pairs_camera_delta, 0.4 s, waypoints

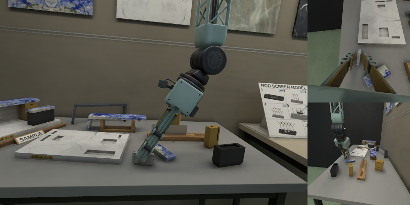R -27 150 559, -57 82 4, 4 -2 100, 32. Camera 1151, 7 -98 -19

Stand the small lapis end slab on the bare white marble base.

position x=-1 y=+2 z=+1 rotation rx=+0.2 ry=+0.1 rz=+0.1 grip=-32
